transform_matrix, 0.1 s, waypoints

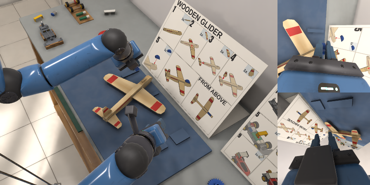R 497 -68 131, 65 49 -58, -75 33 -57, 31. L 596 214 100, 45 26 -85, 89 -13 44, 14. Base. Camera 217 -419 811, 35 55 -76, 85 -53 0
right matrix: 0.085 -0.753 0.652 0.497 -0.804 0.335 0.491 -0.068 -0.588 -0.566 -0.577 0.131; gripper: 0.031
left matrix: -0.007 0.891 0.453 0.596 0.957 -0.126 0.263 0.214 0.291 0.436 -0.852 0.100; gripper: 0.014
base: 0.000 0.000 0.000

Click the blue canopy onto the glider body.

right matrix: 0.095 -0.755 0.649 0.497 -0.801 0.329 0.500 -0.068 -0.591 -0.567 -0.573 0.131
left matrix: 0.189 0.828 0.527 0.601 0.875 -0.386 0.293 0.205 0.446 0.406 -0.798 0.100; gripper: 0.000
